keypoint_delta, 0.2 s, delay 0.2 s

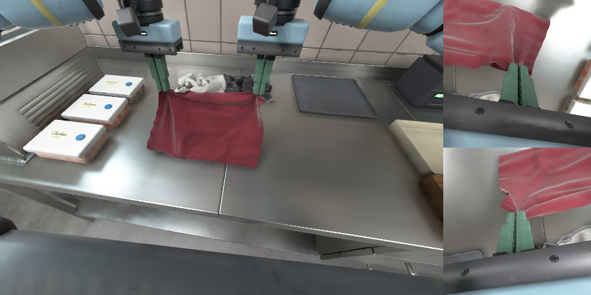R 84 204 323, -2 100 -9, -99 -1 15, 1. L -139 213 350, -1 100 -9, -99 0 17, 2. Base. Head 6 53. Camera 393, 0 79 61, 100 0 0

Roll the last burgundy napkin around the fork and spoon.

R508553559494498489503498487 L508551555504499488495498489 E499500
